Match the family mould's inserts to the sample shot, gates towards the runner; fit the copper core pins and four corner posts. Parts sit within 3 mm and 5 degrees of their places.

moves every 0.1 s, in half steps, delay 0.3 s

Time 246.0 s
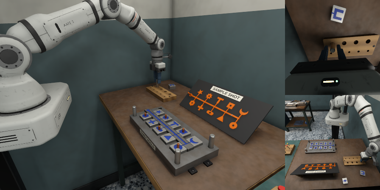C523 R519586499500600501545501411027e463480441

R500496500
R500482500
R500464500
R498446498
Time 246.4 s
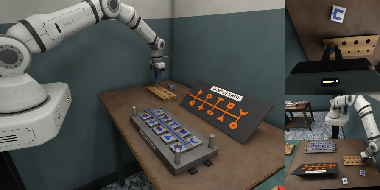C523 R519585499500600500545501411015e463480441

R498442494
R499460476
R500482454
R498496422
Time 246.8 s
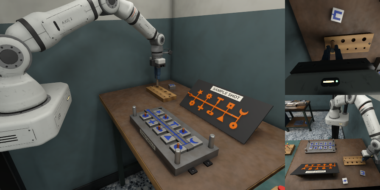C523 R519578499500600501545501411015e462476440

R495498396
R494498380
R494498376498500500500
R496500376
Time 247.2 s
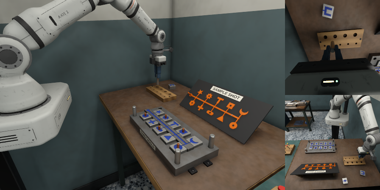C523 R519574487500600501545501411015e462466434

R496500378
R494500378
R494500378
R496498378
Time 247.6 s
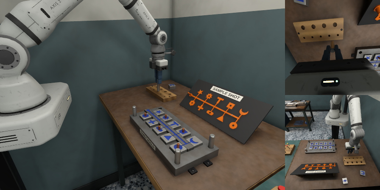C523 R518574458500600501545500411015e462452418

R496498384
R495504406
R497510434
R498516466
